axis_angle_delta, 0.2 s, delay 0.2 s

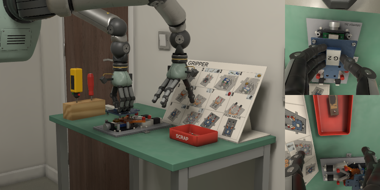R 619 -276 132, -1 1 -100, -100 1 1, 126, tips 0 -74 145, 23 102 129, 0 74 147, -23 102 129. L 496 -73 95, -1 0 -100, 5 100 0, 29, tips 0 25 145, 23 -21 147, 0 -21 146, -23 -21 146. Base. Camera -473 -1365 414, 63 76 -17, 77 -64 0

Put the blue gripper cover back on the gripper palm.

right position: 0.3 -0.5 0.2; rotation: -0.18 -0.14 -0.97 2.1; thumb: 0.0 -0.1 0.0; index: 0.0 0.0 0.0; middle: 0.0 -0.1 0.0; ring: 0.0 0.0 0.0
left position: -0.1 -0.2 -0.3; rotation: -0.93 -0.34 -0.17 0.2; gripper: 1.4; thumb: 0.0 -1.6 -0.5; index: 0.0 0.9 -0.3; middle: 0.0 1.0 -0.3; ring: 0.0 1.0 -0.3
base: 0.0 0.0 0.0
